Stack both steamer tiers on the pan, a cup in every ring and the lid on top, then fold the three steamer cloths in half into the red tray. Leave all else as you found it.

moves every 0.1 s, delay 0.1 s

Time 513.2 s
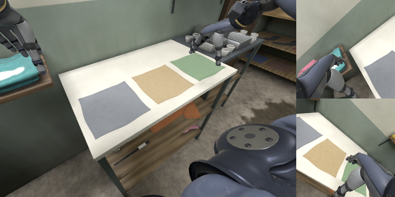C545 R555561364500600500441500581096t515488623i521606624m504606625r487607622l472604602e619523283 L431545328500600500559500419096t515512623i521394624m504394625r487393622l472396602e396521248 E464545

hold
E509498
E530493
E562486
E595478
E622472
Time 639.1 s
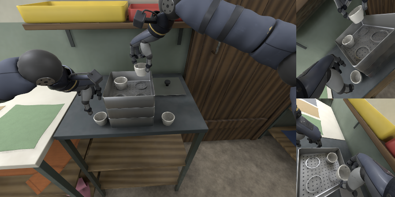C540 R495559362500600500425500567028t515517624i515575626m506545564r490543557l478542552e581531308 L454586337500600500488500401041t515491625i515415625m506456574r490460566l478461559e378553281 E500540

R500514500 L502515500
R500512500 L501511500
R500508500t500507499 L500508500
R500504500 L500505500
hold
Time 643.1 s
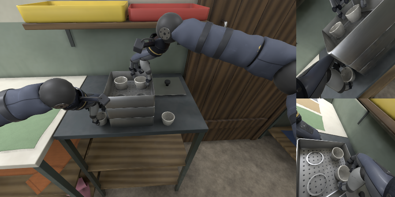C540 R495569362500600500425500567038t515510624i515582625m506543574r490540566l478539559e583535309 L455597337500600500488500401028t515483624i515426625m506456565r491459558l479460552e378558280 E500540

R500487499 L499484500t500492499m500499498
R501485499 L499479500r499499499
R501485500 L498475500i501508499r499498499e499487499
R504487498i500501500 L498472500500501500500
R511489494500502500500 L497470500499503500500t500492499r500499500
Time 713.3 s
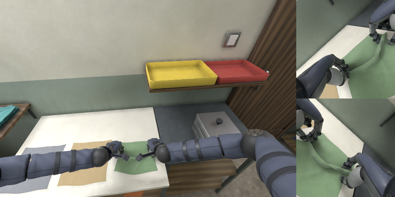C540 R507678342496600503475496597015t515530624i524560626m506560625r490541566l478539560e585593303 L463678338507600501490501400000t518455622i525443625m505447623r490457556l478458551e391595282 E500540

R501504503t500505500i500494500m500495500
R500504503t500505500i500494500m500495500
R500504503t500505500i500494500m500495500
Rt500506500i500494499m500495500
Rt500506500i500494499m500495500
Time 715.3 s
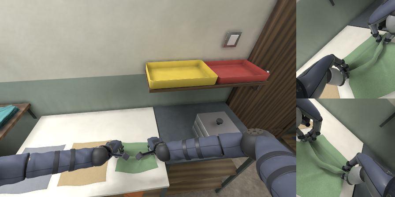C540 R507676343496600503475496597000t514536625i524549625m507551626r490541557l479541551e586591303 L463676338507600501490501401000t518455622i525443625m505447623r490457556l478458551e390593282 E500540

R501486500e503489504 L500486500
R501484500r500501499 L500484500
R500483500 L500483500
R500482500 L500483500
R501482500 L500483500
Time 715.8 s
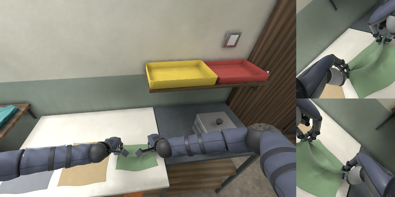C540 R507667343496600504475495597000t514536625i524549625m507551626r490543556l478542551e588586305 L463666338507600501490501400000t518455622i525443625m505447623r490457556l478458551e388589282 E500540

R501483500 L499482501
R500483500 L500482500
R500483500e502487504 L500483500e496489502
R500482501 L500483500
R500483500 L500483499
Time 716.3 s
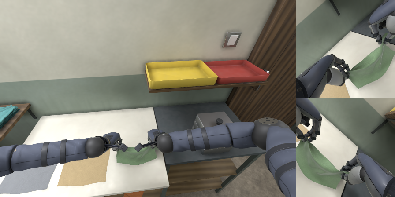C540 R507658343496600504475495597000t514536625i524549625m507551626r490543556l478542551e590580306 L463658338507600501490501400000t518455622i525443625m505447623r490457556l478458551e386584283 E500540

R501483500 L500483500
R501483500 L500483500
R500484500 L500484500
R500486499 L500485500
R500487500 L500486500
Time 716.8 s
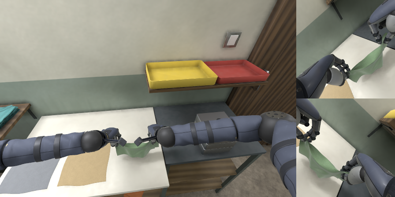C540 R507649343496600504475496597000t514536625i524549625m507551626r490543556l478542551e592575306 L463648338507600501490501400000t518455622i525443625m505447623r490457556l478458551e384581283 E500540

R500488500e501490502 L500488499
R500490500 L500490500
R500491500 L500491500
R501492500 L500493500
R501494500 L500495500
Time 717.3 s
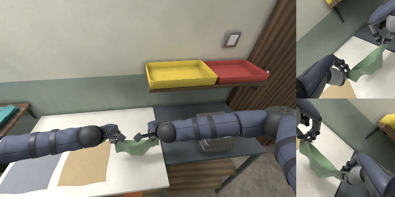C540 R507643343496600504475496597000t514536625i524549625m507551626r490543556l478542551e593571307 L463642338507600501490501400000t518455622i525443625m505447623r490457556l478458551e383578283 E500540

R500496500 L500496500e499495501
hold
hold
hold
hold
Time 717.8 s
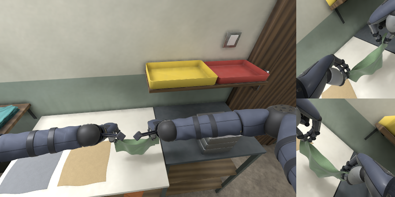C540 R507641343496600504475496597000t514536625i524549625m507551626r490543556l478542551e593571307 L463641338507600501490501400000t518455622i525443625m505447623r490457556l478458551e383577283 E500540

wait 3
R501497500 L500497500
R501493500 L499493499
R501489500 L499489499
R501487500 L499487499
R501484501 L499483499
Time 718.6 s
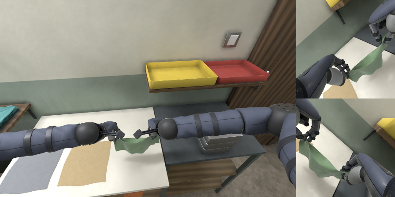C540 R507637343496600504475496597000t514536625i524549625m507551626r490543556l478542551e593569307 L463637338507600501490501400000t518455622i525442625m505447623r490457556l478458551e383575283 E500540

R501480501 L499480500
R501477501e502483501 L499478499
R501475501 L499475499
R501471501 L499471499
R502469500 L498469499e497485500
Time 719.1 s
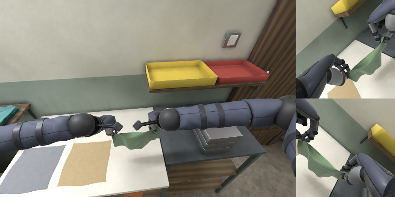C540 R507624344496600504475495597000t514536625i524550625m507551626r490543556l478542551e595561307 L463624337507600501490501401000t518455622i525442625m505447623r490457556l478458551e381570283 E500540

R502468501 L498468499e496481500
R502468501 L499467500
R502468500e502479498 L499467500
R501467500 L499468499
R501467500 L499468500
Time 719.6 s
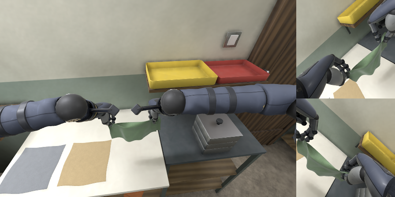C540 R508604344496600504475495597000t514536625i524550626m507551626r490543556l478542551e596550306 L462604337507600501490501401000t518455622i525442625m505447623r490457556l478458551e380561283 E500540

R501469500 L499468500
R501470501 L499470500
R502472501 L499472500
R502474501e500485497 L499474500
R501477500e500485497 L499476500
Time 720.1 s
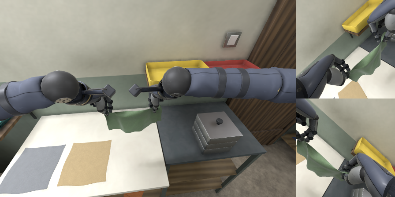C540 R508590344496600504475495597000t514536625i524550626m507551626r490543556l478542551e596542305 L463590337507600501490501401000t518455622i525442625m505447623r490457556l478458551e381555284 E500540

R501479500e500487497 L499479500
R501481501 L499481501
R501483501 L499483501
R501486500 L499486500
R502488500 L499487500
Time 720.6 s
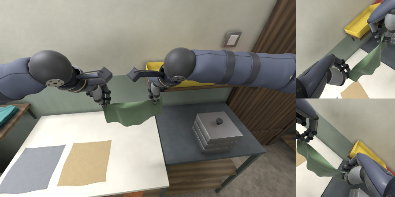C540 R508580344496600504475496597000t514536625i524550626m507551626r490543556l478542551e596537304 L462580337507600501490501401000t518455622i525442625m505447623r490457556l478458551e382550285 E500540

R502489500 L499489500
R501492501 L499492500
R501495501 L499494500
R501497501
hold
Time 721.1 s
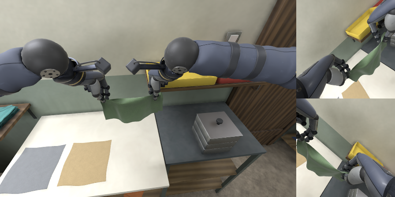C540 R508576344496600503475496597000t514536625i524550626m507551626r490543556l478542551e596535303 L463576337507600501490501401000t518455622i525442625m505447623r490457556l478458551e383549286 E500540

hold
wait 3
B500500498
B500500493
B500500485
B500500477
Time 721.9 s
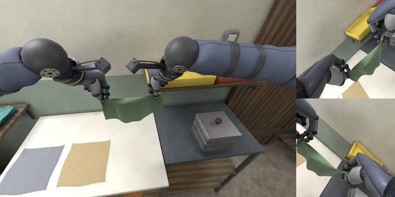C540 R508576344496600503475496597000t514536625i524550626m507551626r490543556l478542551e595535304 L463576337507600501490501401000t518455622i525442625m505447623r490457556l478458551e382549285 E500540

L501500501500500500500 B500500469
B500500461
R503500500 B500500454
R503500500 B500500448
B500500442
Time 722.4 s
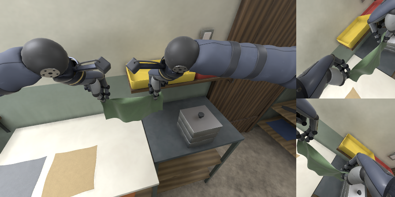C540 R508576344496600503475496597000t514537625i524550626m507551626r490543556l478542551e594535305 L463576337507600501490501401000t518455622i525442625m505447623r490457556l478458551e381549283 E500540

L500500500 B500500437
B500500432
B500500428
R502501501500501500500 B500500424
B500500421
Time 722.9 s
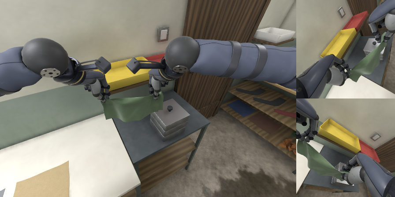C540 R508576344496600503476496597000t514537625i524550625m507551626r490543556l478542551e596535303 L463576337507600501490501401000t518455622i525442625m505447623r490457556l478458551e383549286 E500540

R502500500 L500500500m500510495 B500500420
Lt501476487 B500500419
R502500500 B500500418
B500500418
B500500420
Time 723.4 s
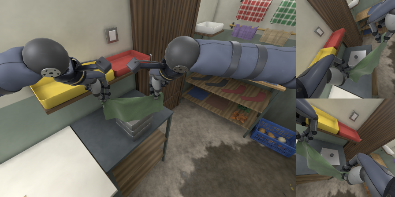C540 R508576344496600503476496597000t514537625i524549625m507551626r490543556l478542551e594535306 L463576337507600501490501401000t519455622i525442625m504448623r490457556l478458551e381549282 E500540

B500500423
Li495517494 B500500426
B500500429
Lt501476487 B500500433
Lt501475487i496518493m501509495 B500500439
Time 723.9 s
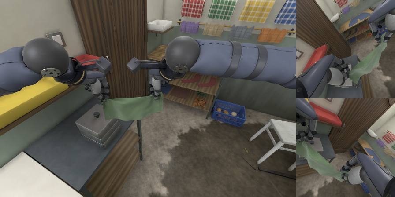C540 R508576344496600503476496597000t514537625i524549625m507551626r490543556l478542551e596535303 L463576337507600501490501401000t518455622i524442626m504449622r490457556l478458551e383549286 E500540

Li497518492 B500500445
R500500500 L497500500i497519492 B500500451
Lt501475486m500510494 B500500458
Lt500474486m499511494 B500500466
L498501499 B500500473
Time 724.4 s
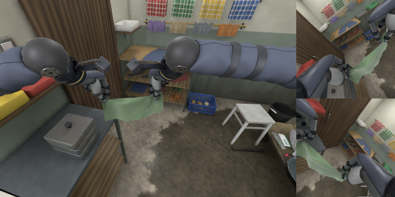C540 R508576344496600503476496597000t514537625i524549625m507551626r490543556l478542551e596535303 L463576337507600501490501401000t520454622i526442626m506449623r490457556l478458551e383549286 E500540

B500500480
R499501501 L498500500m502507496 B500500489
L497500500 B502500496
Le498496497 B512500500
Lt499474486 B526500501
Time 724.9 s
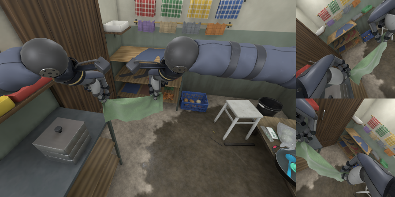C540 R508576344496600504476495597000t514537625i524549625m507551626r490543556l478542551e596535305 L462576337507600501490502401000t521454622i527442626m507452622r490457556l478458551e382549287 E500540

Li493520492 B535500501
R501504508499499500500 B534500500
B523500500
R501499497 Lt498473485m497508495
B501500500
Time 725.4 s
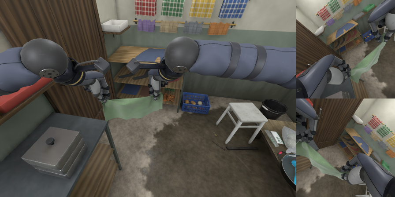C541 R508578342496600502475497597000t514537625i524549625m507551626r490543556l478542551e596535297 L462577335507600499490500401000t521454622i528442626m504453622r490457556l478458551e382548279 E500540

Lm499508495 B501500500
Lm502506497 B502500500
B502500500
Lm499507496 B504500500
B506500500
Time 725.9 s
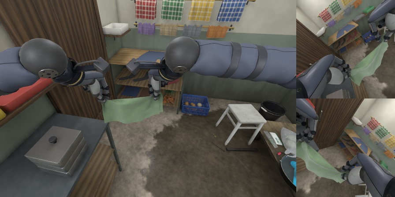C540 R508576344496600504475495597000t514537625i524549625m507551626r490543556l478542551e596535305 L462576337507600501490502401000t521454622i528442626m506453622r490457556l478458551e382548286 E500540

B507500500
B507500500
B507500500
B508500500
B509500500
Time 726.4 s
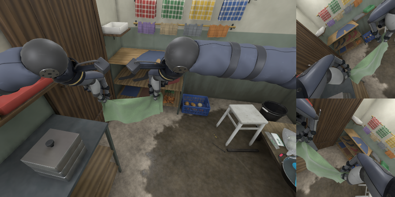C540 R508576344496600504475495597000t514537625i524549625m507551626r490543556l478542551e596536304 L462576337507600501490502401000t521454622i528442626m505453622r490457556l478458551e382548286 E500540

B509500500
B510500500
B510500500
R501499498 B510500500
B510500500
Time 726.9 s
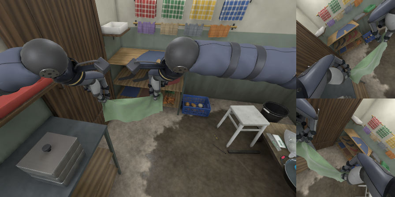C540 R508576344496600503475496597000t514537625i524549625m507551626r490543556l478542551e596535304 L462576337507600501490501401000t521454622i528442626m505453622r490457556l478458551e382548285 E500540

B511500500
B511500500
B510500500
B510500500
B510500500
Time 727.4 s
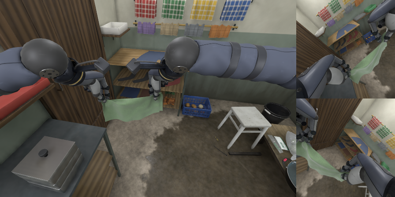C540 R508576344496600503475496597000t514537625i524549625m507551626r490543556l478542551e596535303 L462576337507600500490501401000t521454622i528442626m505453622r490457556l478458551e382548285 E500540

B510500500
B510500500
B509500500
B509500500
B508500500
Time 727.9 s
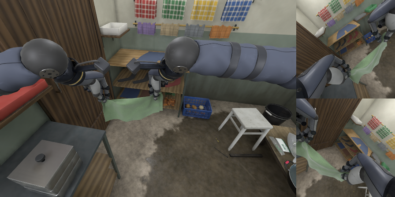C540 R508576344496600503475496597000t514537625i524549625m507551626r490543556l478542551e596535303 L462576337507600500490501401000t521454622i528442626m505453622r490457556l478458551e382548285 E500540

B507500500
B507500500
B506500500
B505500500
B504500500
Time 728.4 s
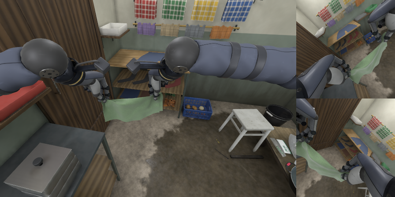C540 R508576344496600503475496597000t514537625i524549625m507551626r490543556l478542551e596535303 L462576337507600500490501401000t521454622i528442626m505453622r490457556l478458551e382548285 E500540

B504500500
hold
B502500500
hold
hold
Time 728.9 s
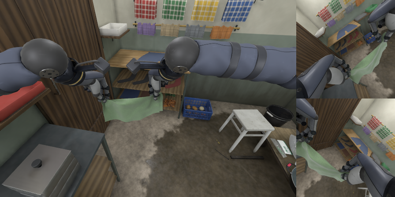C540 R508576344496600503475496597000t514537625i524549625m507551626r490543556l478542551e596535303 L462576337507600501490501401000t521454622i528442626m505453622r490457556l478458551e382548285 E500540

hold
hold
R500500500 L500500500
R500500500 L500500500
hold
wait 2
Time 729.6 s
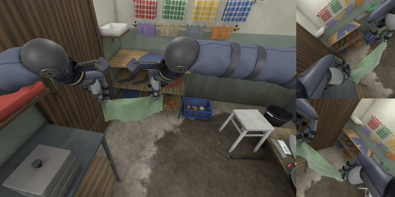C540 R508576344496600503475496597000t514537625i524549625m507551626r490543556l478542551e596535303 L462576337507600501490501401000t521454622i528442626m505453622r490457556l478458551e382548285 E500540

hold
hold
hold
hold
hold
R500500500 L500500500
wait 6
B500500496
B500500483
B500500464
R504500500 L503500500 B500500451
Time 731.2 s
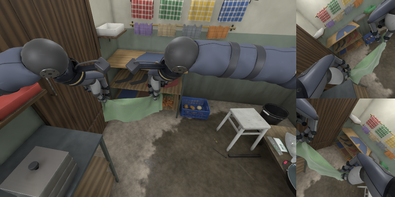C540 R508576344496600503475496597000t514537625i524549625m507551626r490543556l478542551e597535303 L463576337507600501490501401000t521454622i528442626m505453622r490457556l478458551e383548285 E500540

L503499499 B502500443
B505500440
B509501446
B511501458
B509502481
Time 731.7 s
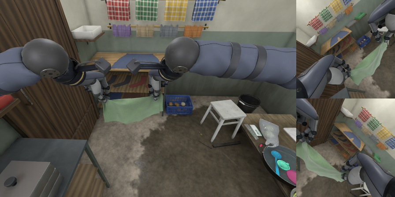C540 R508576344496600504475495597000t513537625i524549625m507551626r490543556l478542551e596535303 L463576337507600501490501401000t521454622i528442626m505453621r490457556l478458551e382548284 E500540

R500502505 L499502504 B512502496
R497498497 B519502498
B527502496
B536502494
B544501491
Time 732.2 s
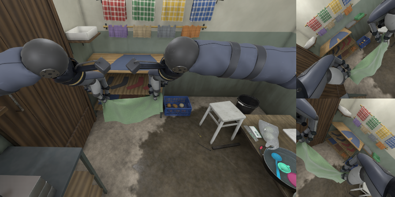C540 R508576344496600504475495597000t513537625i524549625m507551626r490543556l478542551e597536306 L463576337507600501490502401000t521454622i528442626m505453621r490457556l478458551e383548287 E500540

B552500490
B558500490
R500500500 B562500492
B565499492
B567499492
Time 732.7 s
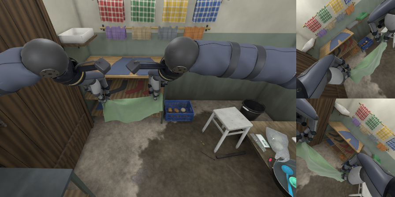C540 R508576344496600504475496597000t513537625i524549625m507551626r490543556l478542551e596535304 L463576337507600501490501401000t521454622i528442626m505453621r490457556l478458551e383548286 E500540

B567499493
B566498494
B564498494
B560498497
B554498499
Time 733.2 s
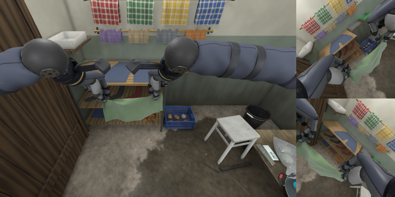C540 R508576344496600503475496597000t513537625i524549625m507551626r490543556l478542551e596535303 L463576337507600500490501401000t521454622i528442626m505453621r490457556l478458551e382548285 E500540

L499499498 B548498500
B542499502
B534499503
B526499502
B517499501
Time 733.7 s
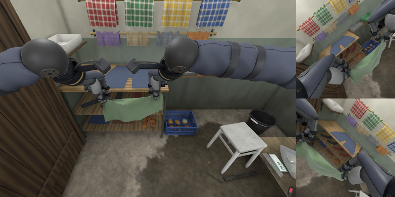C540 R508577343496600503475496597000t513537625i524549625m507551626r490543556l478542551e596535302 L463576337507600500490501401000t521454622i528442626m505453621r490457556l478458551e382548284 E500540

B508499502
B501499504
B499499509
B499499515
B500499522
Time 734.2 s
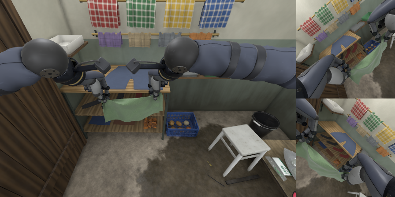C540 R508576344496600504475495597000t513537625i524549625m507551626r490543556l478542551e596535303 L462576337507600501490501401000t521454622i528442626m505453621r490457556l478458551e383548287 E500540

B500499528
R499500501 B500499535
L498500499 B500499541
R499499498 B500499546
B500499551
